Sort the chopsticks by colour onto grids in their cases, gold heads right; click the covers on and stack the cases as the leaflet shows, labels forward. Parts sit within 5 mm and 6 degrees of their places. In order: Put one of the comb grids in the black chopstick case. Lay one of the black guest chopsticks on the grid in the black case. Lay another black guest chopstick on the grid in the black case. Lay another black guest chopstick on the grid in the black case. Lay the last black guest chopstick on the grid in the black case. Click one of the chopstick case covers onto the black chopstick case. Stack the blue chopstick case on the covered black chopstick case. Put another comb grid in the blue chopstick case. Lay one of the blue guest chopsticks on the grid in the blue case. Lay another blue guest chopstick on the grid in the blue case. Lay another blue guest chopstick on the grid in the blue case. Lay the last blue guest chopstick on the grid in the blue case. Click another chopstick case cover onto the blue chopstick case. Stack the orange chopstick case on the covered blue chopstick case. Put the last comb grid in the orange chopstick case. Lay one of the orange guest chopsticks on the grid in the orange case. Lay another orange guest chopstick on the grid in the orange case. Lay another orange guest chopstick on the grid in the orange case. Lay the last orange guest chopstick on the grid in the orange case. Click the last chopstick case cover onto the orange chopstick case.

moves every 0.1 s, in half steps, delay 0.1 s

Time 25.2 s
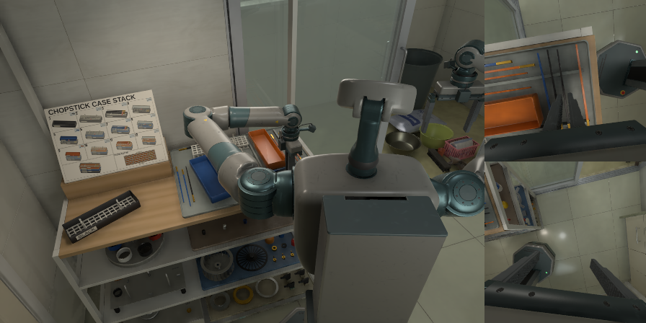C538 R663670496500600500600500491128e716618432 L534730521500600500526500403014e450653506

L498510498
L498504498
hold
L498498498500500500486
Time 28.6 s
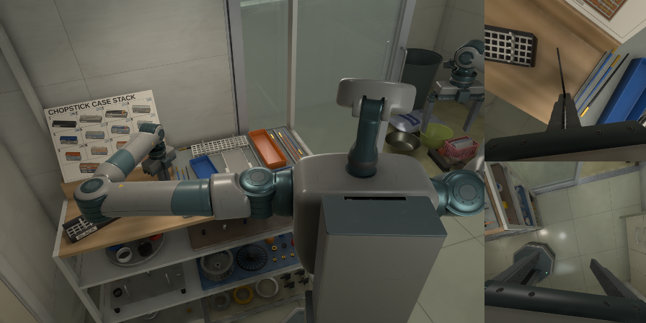C538 R662670496500600500600500491128e716617432 L404722495501600500542500591004e393652411

L332498464500408502500
L332498464500408504500e502502478
L332498466500410504500e500504496
L332498466500410504500e499502510
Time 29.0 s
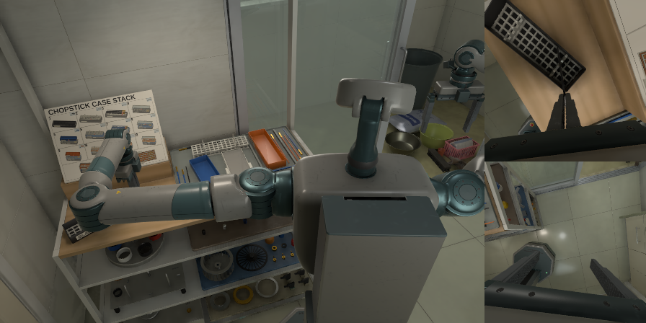C538 R662670496500600500600500491128e716617432 L376722489501600500491500600004e393652406

L336498466500412502500e500500524
L354502470500420502500e502500530
L376508476500432504500
L413512483500454504500
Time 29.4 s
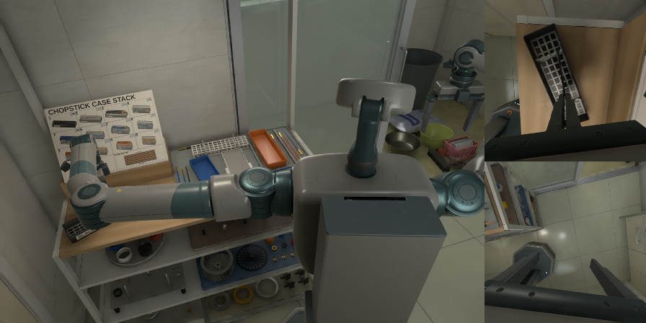C538 R662670496500600500600500491128e716617432 L349723483501600500443501582004e393652410

L447514490500472504500
hold
hold
hold
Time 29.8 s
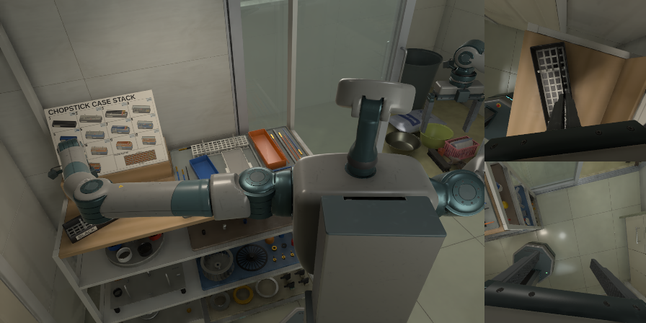C538 R662670496500600500600500491128e716617432 L344725482500600500436500577004e393652413

hold
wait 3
L506496498
hold
hold
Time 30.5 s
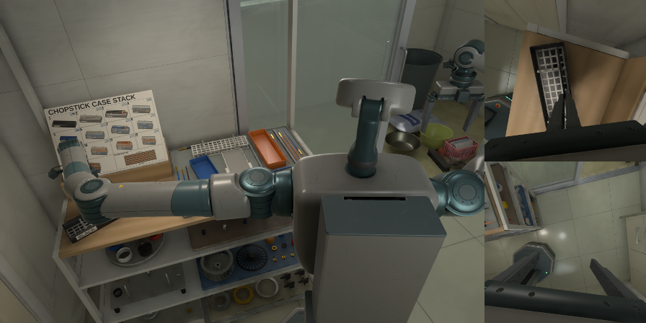C538 R662670496500600500600500491128e716617432 L345725482500600499436500577004e393652412

hold
L502500500
L504504500500498500500
L504514500
L504524498
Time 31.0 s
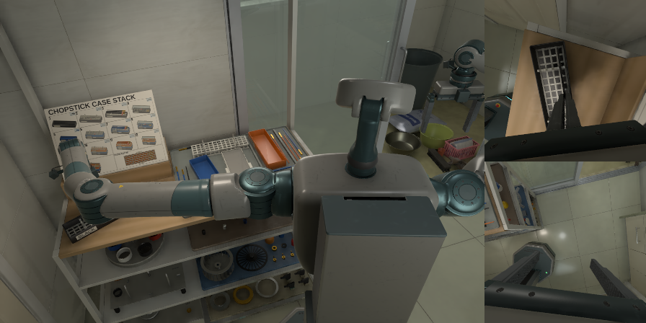C538 R662670496500600500600500491128e716617432 L345726483500600499436500577004e393652413

L502530496
L502530496
L502524498502500500500
L502514500502500500510
